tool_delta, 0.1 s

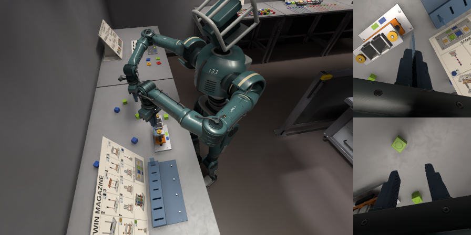R -271 750 862, 1 100 1, 7 -1 100, 40. L -120 638 541, 1 100 0, -59 1 -81, 3. Base. Camera 919, -1 74 67, 100 1 0

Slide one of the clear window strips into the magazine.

R500500499 L471451500501500537497 B500500500
